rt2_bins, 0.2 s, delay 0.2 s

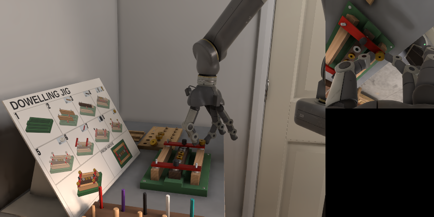R 444 -135 947, 3 -1 -100, -96 -28 -3, 22, tips 0 -24 176, 30 111 168, 0 22 178, -30 110 168. Base. Camera 743 673 1243, -20 -95 -23, -98 20 2

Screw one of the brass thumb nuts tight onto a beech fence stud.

0 128 128 128 130 129 84 243 128 128 128 128 128 128 128 128 128 128 128 128 128 128 128
